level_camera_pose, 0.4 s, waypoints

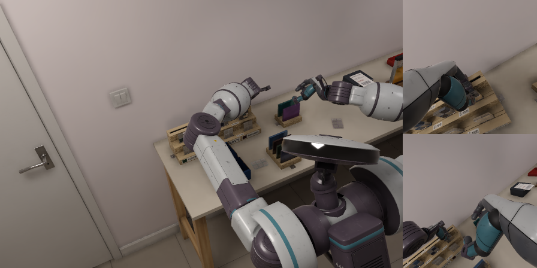R 308 1058 1367, -77 59 26, 37 7 93, 33, tips 24 21 137, 24 95 138, 8 54 93. L 78 1236 1502, 1 100 2, 43 2 -90, 3, tips 22 -43 153, 30 -67 155, 6 -67 154. Base. Camera 1361, -7 67 74, 99 11 0
R577764592423559526537507593033t500500500i500500500m500500500 L519809626501600502543502410003t500500500i500500500m500500500 B500500500

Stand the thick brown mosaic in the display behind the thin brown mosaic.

R577765592423559526537507593034 L519808625500600501543501410006t500502500i500498500m500498500
